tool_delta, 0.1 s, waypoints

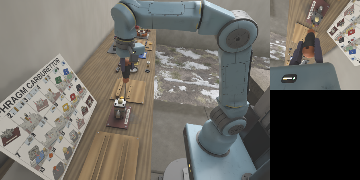R -18 306 544, 0 100 1, -83 0 -55, 31. Camera 579, 5 60 80, 100 -8 0

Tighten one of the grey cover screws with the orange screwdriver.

R500500503500500500491
